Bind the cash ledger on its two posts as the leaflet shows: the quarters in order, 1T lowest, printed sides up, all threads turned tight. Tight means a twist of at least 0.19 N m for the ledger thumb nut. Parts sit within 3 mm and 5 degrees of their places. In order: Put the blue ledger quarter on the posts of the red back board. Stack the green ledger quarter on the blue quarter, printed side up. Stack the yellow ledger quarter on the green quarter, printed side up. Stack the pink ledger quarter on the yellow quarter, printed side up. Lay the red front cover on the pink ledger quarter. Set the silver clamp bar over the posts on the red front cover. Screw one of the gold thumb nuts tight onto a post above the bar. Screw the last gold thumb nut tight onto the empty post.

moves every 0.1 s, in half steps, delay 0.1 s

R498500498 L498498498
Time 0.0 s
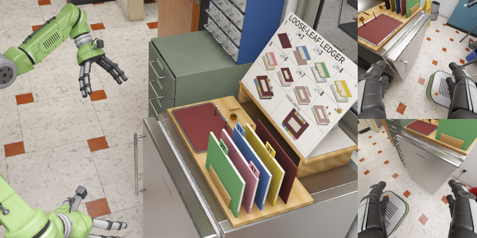C541 R458721412531570564589502454126t518426647i518574647m482574647r482426647e384678428 L447721550545569444430488429126t518574647i518426647m482426647r482574647e369693528

B503500499
B511501498
B522502496
B532503493
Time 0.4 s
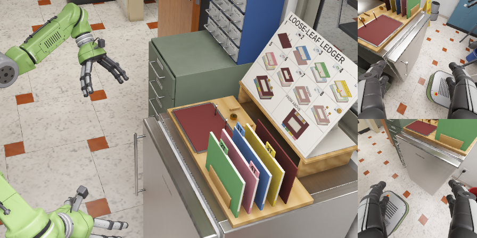C541 R460720413532570564589502454126t518426647i518574647m482574647r482426647e388678430 L451720550545569444430488430126t518574647i518426647m482426647r482574647e374693530

R510502507 L510506507 B540503491
B547503490
B551504489
B553504489
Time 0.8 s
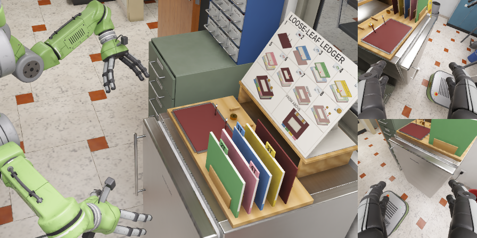C541 R478721421534570563587502451126t518426647i518574647m482574647r482426647e405678439 L472721558543569442428488432126t518574647i518426647m482426647r482574647e394693539

B552504489
B550504490
B545504490
B538503492
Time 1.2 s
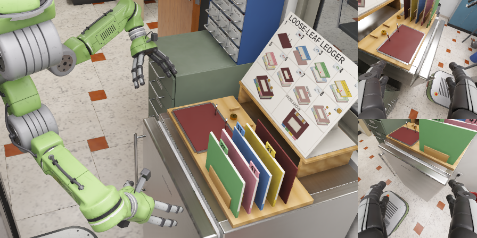C541 R496721428536570561586502448126t518426647i518574647m482574647r482426647e423678448 L495721566541569441426488434126t518574647i518426647m482426647r482574647e415693549

B530502494
B520501496
B509501498
hold
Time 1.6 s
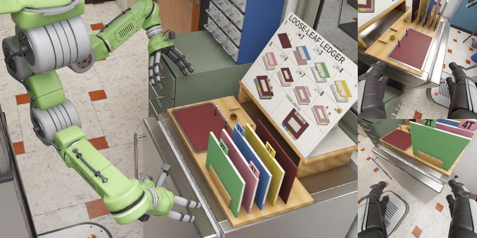C541 R504721431536571561585502447126t518426647i518574647m482574647r482426647e432678452 L505721568540569440425487435126t518574647i518426647m482426647r482574647e425693553

hold
hold
hold
hold
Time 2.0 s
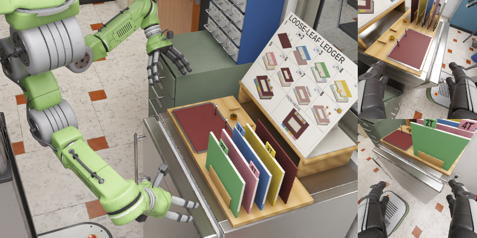C541 R502720430537570561585502447126t518426647i518574647m482574647r482426647e431678452 L503721568541569440425488435126t518574647i518426647m482426647r482574647e424693553

hold
hold
hold
hold
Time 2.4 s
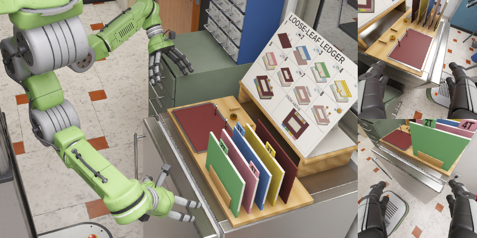C541 R503721431536570561585502447126t518426647i518574647m482574647r482426647e431678452 L504721568540569440425488435126t518574647i518426647m482426647r482574647e425693553

hold
Re500518498 Le500498500
Re500530498 Le500496500
Re502532498 Le500496500
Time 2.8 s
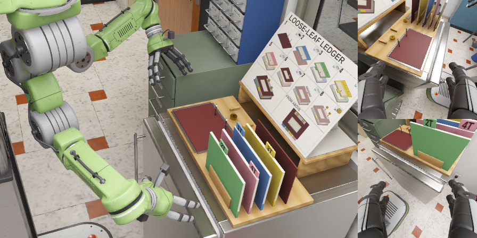C541 R503721431537570561585502447126t518426647i518574647m482574647r482426647e431679452 L504721568540569440425488435126t518574647i518426647m482426647r482574647e425693553

Re502530498 Le500496500
R500498502t500504500i500496500m500496500r500504500 L496498502
R508490514494496498500t500509500i500491500m500491500r500509500e494514500 L488494514500496500500e500496502
R520482530486494498500t500512500i500488500m500488500r500512500e486514498 L482490528500490500500
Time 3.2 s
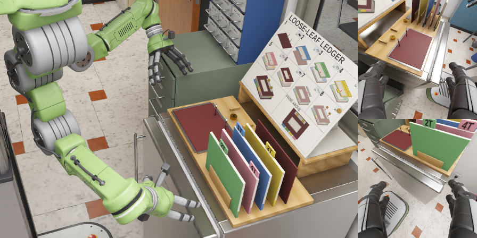C541 R504720432536571560585500448123t518430647i518569647m482569647r482431647e431686452 L503721569541569441426488434126t518574647i518426647m482426647r482574647e424692553

R533472550480490496500t500510500i500489500m500489500r500511500 L478486536500488500500
R543462564474488494500t500507500i500489500m500489500r500511500 L476486540500488500500
R551458571470486494500t500505500i500489500m500489500r500511500 L474486542500486500500
R555456575468484492500t500505500i500489500m500489500r500511500 L474486542500486500500
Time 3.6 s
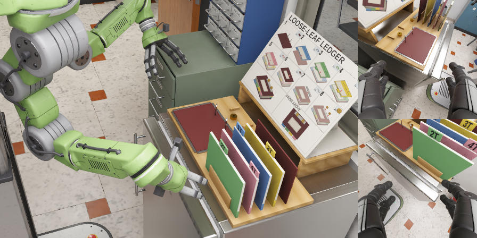C541 R513713445533581548589489457097t518442647i518555647m482555647r482445647e428687447 L499718579547569445433488427126t518574647i518426647m482426647r482574647e422692555

R555454577468484492500t500506500i500489500m500489500r500511500 L476484542500486500500
R555454577468486492500t500507500i500489500m500489500r500511500 L476484540500488500500
R557456575468484492500t500508500i500489500m500489500r500511500 L476484540500488500500
R557458573470482494500t500509500i500489500m500489500r500511500 L476486538502488500500
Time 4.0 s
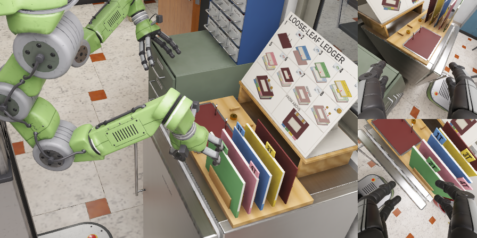C541 R526704461533590530593475472076t518450647i518542647m482542647r482458647e439687441 L494715588552569450440488421126t518574647i518426647m482426647r482574647e420691557

R557464569472480498500t500509500i500488500m500488500r500512500 L480488532500488500500
R557470557472478500500t500509500i500488500m500488500r500512500 L486490524500492500500
R556480545474476504500t500509500i500487500m500487500r500513500 L492494510
R556488531478474508500t500511500i500487500m500487500r500513500 L496498500
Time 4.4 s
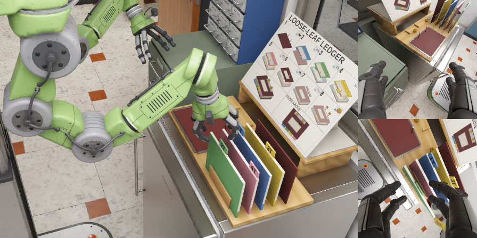C541 R537698473529594517596472491055t518460647i518530647m482530647r482470647e454682445 L491713594555569453445488417126t518574647i518426647m482426647r482574647e420690559

R552496517482472514500t500512500i500492500m500492500r500508500
R550502507486472516500t500513499i500494499m500494499r500506499
R548508502488472516500t500513499i500496499m500496499r500504499e566454519 L498498498
R546510500488472518500t500504499i500493498m500493498r500507498
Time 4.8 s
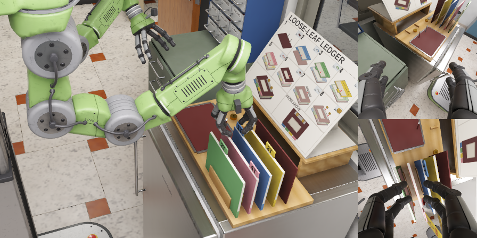C541 R549699477515599508598484515030t518474647i518520647m482520647r482480647e472674451 L491713594555569453445488417126t518574647i518426647m482426647r482574647e419690559

R542510500488474516500i500499500m500499500r500501500
R536510500490478512500t500503500i500500501m500500501r500500501
R524506500494484508500t500508498i500491497m500491497r500509497
R512502498496490506500t500499500i500500501m500500501r500500501
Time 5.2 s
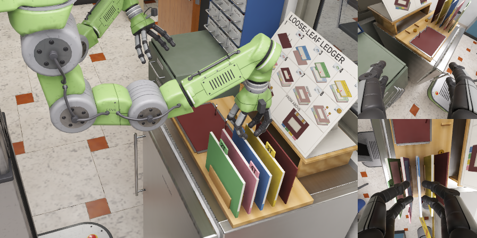C541 R558701477502600501594498533022t518479646i518517647m482517647r482483647e486665455 L491713594555569453445488417126t518574647i518426647m482426647r482574647e419689558

Rt500501500i500501500m500501500r500499500
Rt500505499i500494498m500494498r500505498
R498498498t500498501i500503500m500503500r500497500
Rt500499501i500502501m500502501r500498501
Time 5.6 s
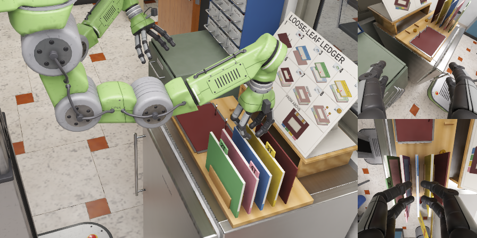C541 R559701477500600500593500536012t518484645i518512645m482512645r482488645e489663456 L491713594555569453445488418126t518574647i518426647m482426647r482574647e419689558

Rt500499502i500506502m500506502r500495502
Ri500503501m500503501
Rt500502500
L498496496
